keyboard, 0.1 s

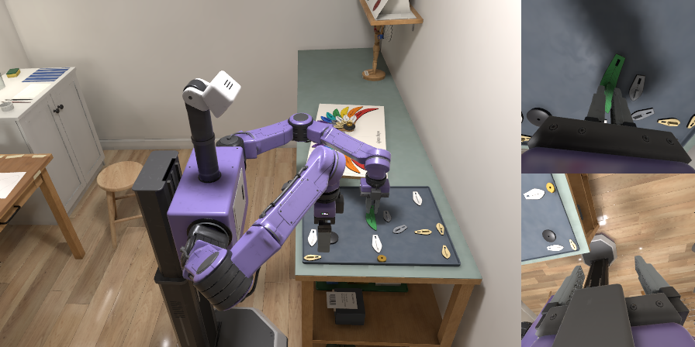R 111 741 742, 0 100 0, -9 0 -100, 94. L 337 995 1104, 0 100 0, 99 0 -11, 16. Base. Camera 1893, -4 59 81, 100 6 0

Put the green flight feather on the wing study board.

L> f1
